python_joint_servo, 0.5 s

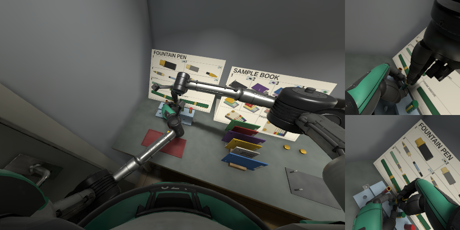R joints 73 23 -88 86 37 -67 68, 556 -5 104, 0 -2 -100, 100 9 0, 0, tips 15 39 124, 24 56 126, 6 51 125, -10 43 56, -22 42 51. L joints 17 4 -47 84 -50 -63 147, 555 -1 60, 77 -39 -50, -46 -89 0, 9, tips 14 -34 124, 24 -58 125, 6 -58 125, -9 -41 57, -21 -40 52. Torso joints 324. Base. Head 1 50. Camera 98 1 572, 60 1 -80, 2 -100 0
right.servo_j([1.267, 0.394, -1.538, 1.504, 0.644, -1.172, 1.192])
right.gripper.move(0.000)
right.move_thumb(0.015, 0.039, 0.124)
right.move_index(0.024, 0.056, 0.126)
right.move_middle(0.006, 0.051, 0.125)
right.move_ring(-0.010, 0.043, 0.056)
right.move_little(-0.022, 0.042, 0.051)
left.servo_j([0.304, 0.066, -0.824, 1.461, -0.871, -1.101, 2.562])
left.gripper.move(0.009)
left.move_thumb(0.014, -0.034, 0.124)
left.move_index(0.024, -0.058, 0.125)
left.move_middle(0.006, -0.058, 0.125)
left.move_ring(-0.009, -0.041, 0.057)
left.move_little(-0.021, -0.040, 0.052)
torso.move(0.324)
base.move(0.000, 0.000, 0.000)
head.move(0.018, 0.874)

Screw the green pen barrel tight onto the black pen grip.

right.servo_j([1.238, -0.010, -1.445, 1.021, 0.594, -1.752, 1.936])
right.move_thumb(0.018, 0.053, 0.119)
right.move_index(0.021, 0.042, 0.121)
right.move_middle(0.006, 0.051, 0.124)
left.servo_j([0.303, 0.067, -0.824, 1.459, -0.873, -1.099, 2.566])
left.gripper.move(0.000)
left.move_thumb(0.017, -0.047, 0.120)
left.move_index(0.022, -0.051, 0.123)
left.move_middle(0.006, -0.052, 0.122)
left.move_ring(-0.010, -0.043, 0.056)
left.move_little(-0.021, -0.041, 0.051)
torso.move(0.325)
head.move(0.017, 0.874)
